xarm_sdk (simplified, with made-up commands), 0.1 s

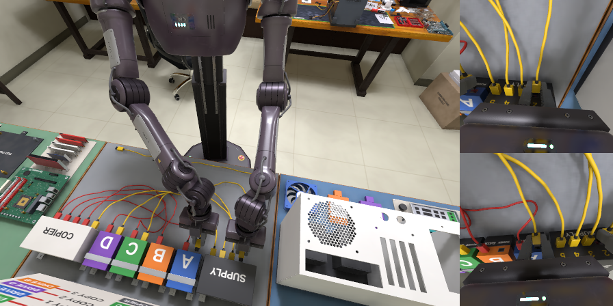R 617 5 810, 38 -8 -92, 20 98 0, 17. L 646 145 811, 29 -6 -96, 20 98 0, 17. Base. Camera 782 101 1540, -58 0 -82, -1 100 1
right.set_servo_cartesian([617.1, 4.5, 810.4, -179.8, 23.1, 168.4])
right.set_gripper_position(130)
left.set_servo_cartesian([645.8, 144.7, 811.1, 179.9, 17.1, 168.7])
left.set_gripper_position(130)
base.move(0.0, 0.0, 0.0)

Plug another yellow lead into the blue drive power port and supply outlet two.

right.set_servo_cartesian([619.2, 4.1, 811.2, -179.8, 23.1, 168.4])
right.set_gripper_position(0)
left.set_servo_cartesian([646.9, 144.1, 810.8, 179.9, 17.1, 168.7])
left.set_gripper_position(0)
base.move(0.1, 0.0, 0.0)
